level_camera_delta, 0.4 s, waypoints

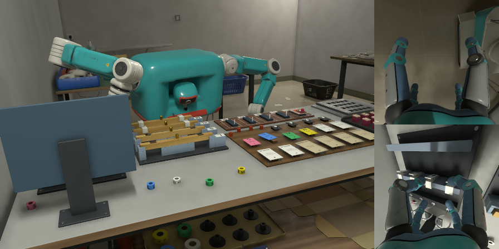R -273 330 877, -44 89 -15, 82 32 -48, 60, tips 0 -37 123, 37 0 123, 0 37 123, -37 0 123. L 346 696 1582, 0 100 0, -46 0 -89, 126, tips 0 73 123, 73 0 123, 0 -73 123, -73 0 123. Base. Camera 1241, -1 33 94, 100 4 0

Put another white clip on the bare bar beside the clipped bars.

R500522500500500501501t500500500i500500500m500500500r500500500 L500500500
